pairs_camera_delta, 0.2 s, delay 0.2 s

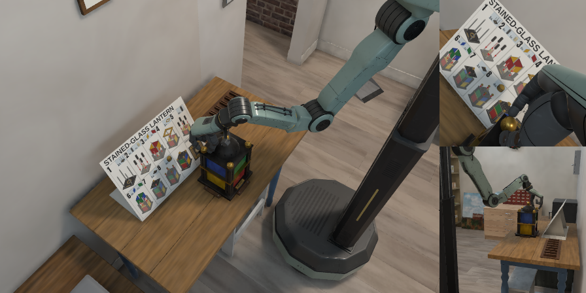R -59 6 1341, 0 62 79, -93 -28 22, 13, tips 19 34 148, 21 79 149, 8 54 83, -13 50 76. Base. Camera 1285, 1 -61 -79

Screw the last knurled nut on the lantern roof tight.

position x=+0 y=+0 z=+0 rotation rx=+0.0 ry=+0.1 rz=+0.0 grip=-11 thumb thumb_x=-17 thumb_y=+8 thumb_z=+0 index index_x=+17 index_y=-8 index_z=+0 middle middle_x=+0 middle_y=+0 middle_z=+0 ring ring_x=+0 ring_y=+0 ring_z=+0 | base forward=+0 left=+0 turn_left=+0.0
